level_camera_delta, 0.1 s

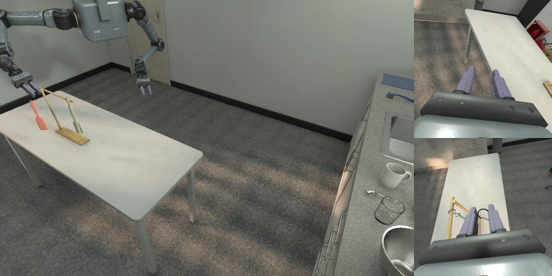R -961 663 1244, 68 66 -33, -44 0 -90, 26. L -442 877 1637, 30 57 -76, -86 -17 -47, 40. Base. Camera 1050, 0 62 79, 100 -1 0

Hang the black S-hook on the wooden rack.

R501500499500500500474 L501500499 B486495499
